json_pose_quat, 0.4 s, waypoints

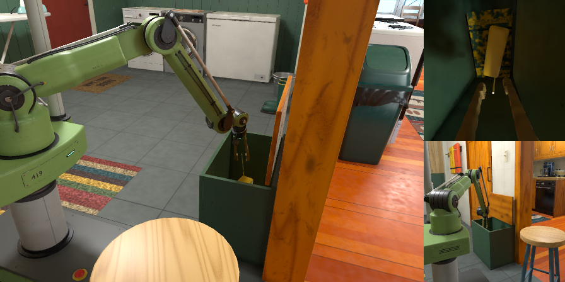R 636 681 365, 10 22 -97, -98 -15 -13, 42. Camera 863 -615 1141, -26 85 -46, 95 31 3
{"arm": {"position": [0.636, 0.681, 0.365], "rotation": [0.116, -0.757, 0.642, 0.033], "gripper": 0.042}}

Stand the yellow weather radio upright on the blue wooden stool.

{"arm": {"position": [0.636, 0.680, 0.365], "rotation": [0.115, -0.757, 0.642, 0.034], "gripper": 0.000}}
